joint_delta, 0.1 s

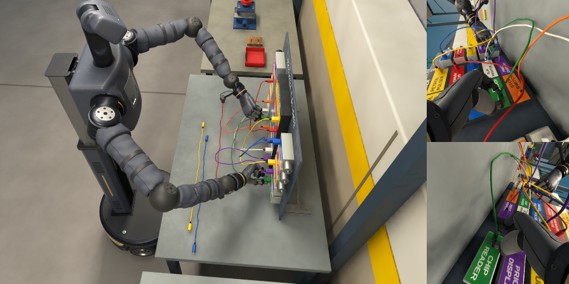R joints 71 49 -109 84 -84 -12 88, 661 -223 75, 90 -7 -44, 5 100 -6, 4, tips 17 34 124, 16 61 126, 6 45 63, -10 43 56, -22 42 51. L joints 87 35 -117 87 -15 -6 39, 669 80 142, 82 -6 -57, 8 100 1, 6, tips 15 -32 124, 16 -60 125, 6 -45 62, -10 -42 56, -22 -42 51. Torso joints 742. Base. Camera 435 -960 1260, 0 62 -78, 100 -1 0

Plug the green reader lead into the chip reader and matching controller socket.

R501495502490490501512496t502535483i507464481m500500500r499500500l500500500 L517482477491515491506494t501485495i502513495m500500500r500500500l501500500 B500500500
